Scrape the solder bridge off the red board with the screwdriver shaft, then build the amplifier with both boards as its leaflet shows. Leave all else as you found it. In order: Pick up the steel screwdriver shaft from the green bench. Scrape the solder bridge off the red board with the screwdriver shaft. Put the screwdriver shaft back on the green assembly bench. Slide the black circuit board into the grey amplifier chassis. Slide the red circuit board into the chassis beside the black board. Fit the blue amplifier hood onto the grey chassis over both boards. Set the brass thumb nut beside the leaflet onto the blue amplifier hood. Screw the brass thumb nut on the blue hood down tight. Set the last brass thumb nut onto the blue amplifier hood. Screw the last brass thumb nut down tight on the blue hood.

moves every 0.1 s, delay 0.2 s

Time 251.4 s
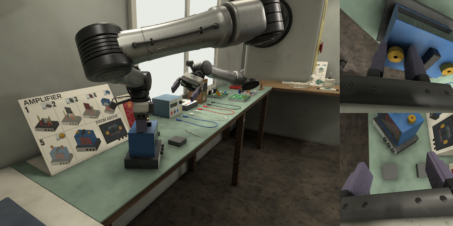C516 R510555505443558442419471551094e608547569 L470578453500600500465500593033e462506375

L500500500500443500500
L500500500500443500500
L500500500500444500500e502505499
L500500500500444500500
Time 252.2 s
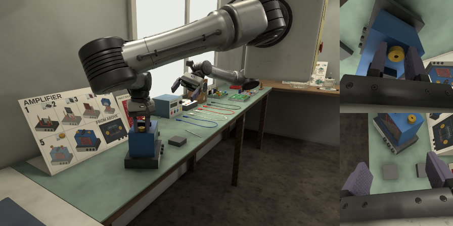C516 R510555505443558442419471551094e608547569 L470578453499600500412500453033e465513373

L500500500500444500500
L500500500500443500500
L500500500500443500500e503507498
L500500500500445500500
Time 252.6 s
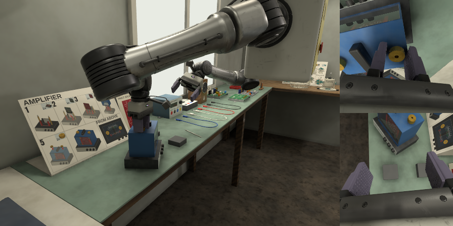C516 R510555505443558442419471551094e608547569 L470578452500600500476499403033e466516372

L500500500500454500500
L500500500501466500467
L500500500500482500500
L500500499500494500500
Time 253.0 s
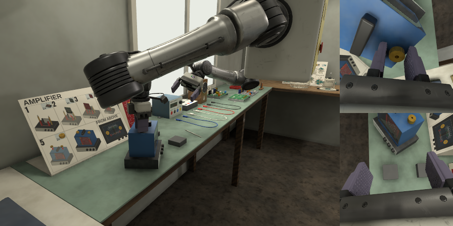C516 R510555505443558442419471551094e608547569 L470577453500600500552500415033e467519372

hold
hold
hold
L500500500500502500500
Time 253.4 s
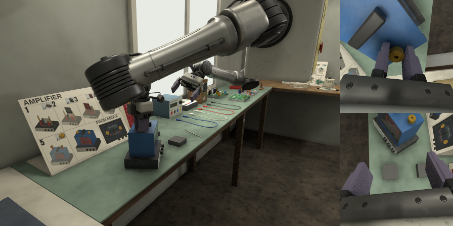C516 R510555505443558442419471551094e608547569 L470578452500600500557500418024e468519372

L500500500500513500500
L500500500500526500500e497494502
L500500500500539500500
L500500500500549500500
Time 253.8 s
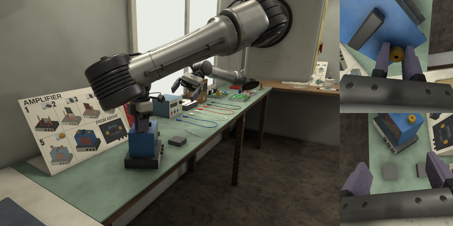C516 R510555505443558442419471551094e608547569 L470578452500600500545500411024e467518372

L500500501500554500500
L499500501500555500500e495489503
L499500501500555500500
L499500501500555500500
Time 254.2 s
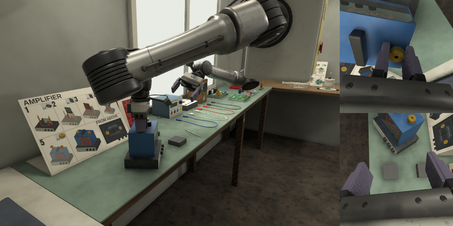C516 R510555505443558442419471551094e608547569 L470578452500600500464500407024e466515373

L500500501500555500500
L500500501500555500500
L500500501500555500500e496490503
L500500501500555500500
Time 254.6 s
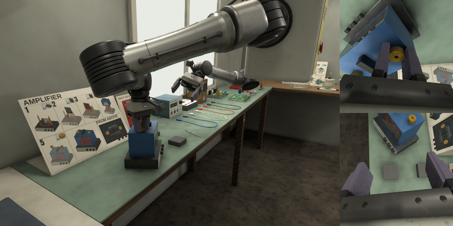C516 R510555505443558442419471551094e608547569 L470578452500600500412500453024e464512373

L500500501500555500500
L500500501500555500500
L500500501500555500500
L500500501500555500500
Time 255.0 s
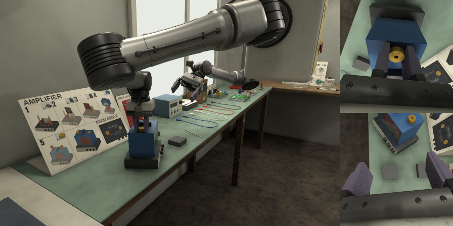C516 R510555505443558442419471551094e608547569 L470578452500600500406500533024e463508374

L500500501500555500500e497491504
L500500501500555500500
L501500501500555500500
L501500501500554500500
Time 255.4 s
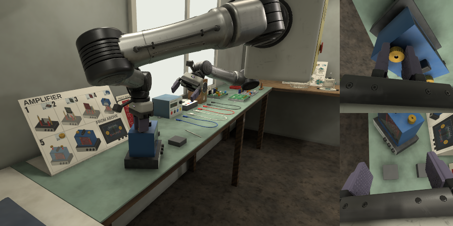C516 R510555505443558442419471551094e608547569 L470578452500600500460500592024e462505375

L500500501500546500500
L499500501500534500500e497492503
L499500501500519500500
hold
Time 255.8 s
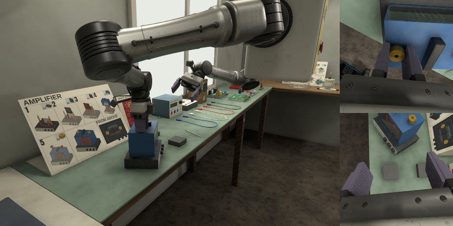C516 R510555505443558442419471551094e608547569 L470578452500600500535500594025e461503376

hold
hold
L500500501501512500500
L500500501501523500500
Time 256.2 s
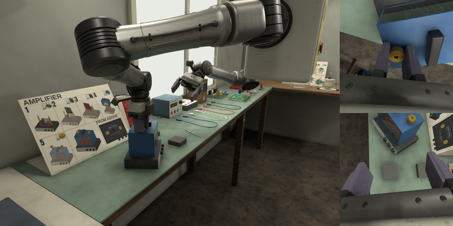C516 R510555505443558442419471551094e608547569 L470578452500600500540500592024e461502377

L500500501500527500500
L501500501500525500500
L501500500500516500500
hold
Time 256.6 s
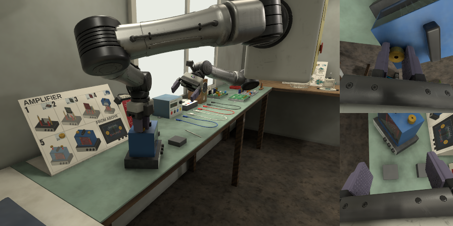C516 R510555505443558442419471551094e608547569 L470578452500600500566500575024e461501377

L500500501
hold
L500500501500501500516
hold
hold
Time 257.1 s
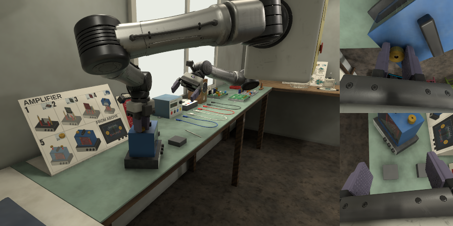C516 R510555505443558442419471551094e607547569 L470578452500600500573500569024e461501377

hold
hold
hold
L500498500
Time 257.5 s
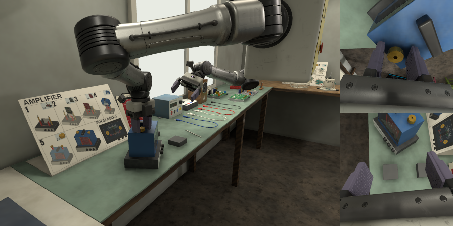C516 R510555505443558442419471551094e608547569 L470578453500600500573500568040e461501377

L500489499
L500478496
L502472485
L504471473500500500540
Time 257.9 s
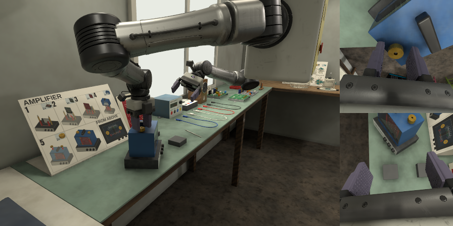C516 R511555505443558442419471551094e608547569 L470573452500600500573500568040e461499375

L505472464500500500540
L505473461500500499540
L505475462500500499540
L505478466500500500540
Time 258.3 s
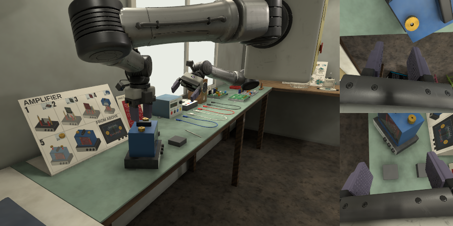C516 R510555505443558441419471551094e608547569 L472560438500600500573500568052e466493359

L504484475499500500533
L502490485
L500495493
hold
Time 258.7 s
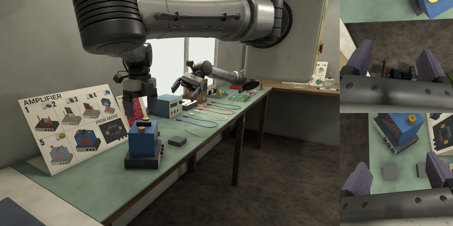C516 R510555505443558442419471551094e608547569 L473553426500600500573500568093e474490347

hold
hold
hold
hold
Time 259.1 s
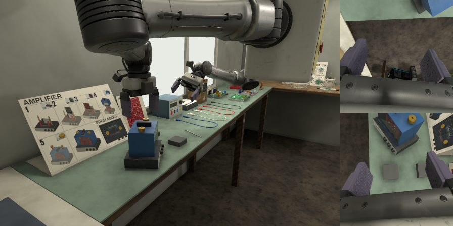C516 R510555505443558442419471551094e608547569 L473553426500600500573500568094e474489346

hold
hold
hold
hold
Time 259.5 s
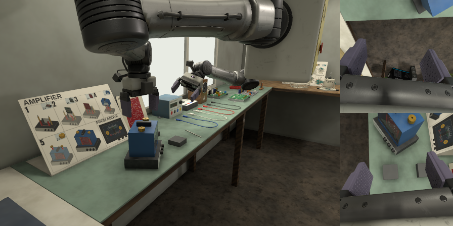C516 R510555505443558442419471551094e607547569 L473553426500600500573500568094e474489346

hold
hold
hold
hold
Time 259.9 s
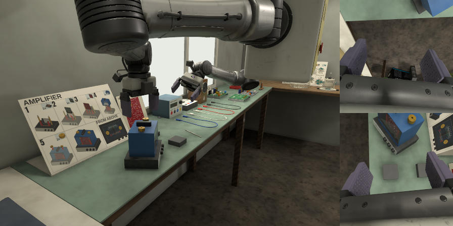C516 R510555505443558442419471551094e607547569 L473553426500600500573500568094e474489346

done
